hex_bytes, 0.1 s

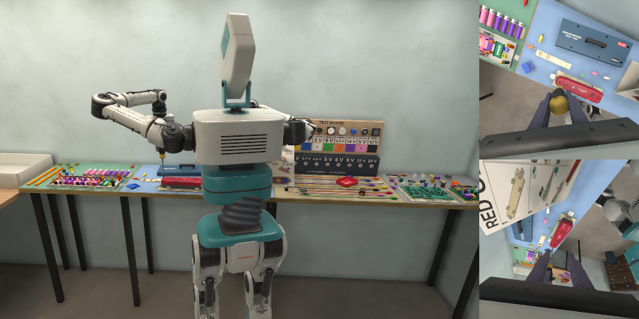R -104 470 1466, -66 73 -16, 24 0 -97, 44. L -375 489 1425, 0 100 0, 87 0 50, 35. Base. Camera 712, 1 35 94, 100 -2 0

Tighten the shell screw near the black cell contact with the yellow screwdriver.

800800800800800800A858027F5800801801A0EFD3800800800
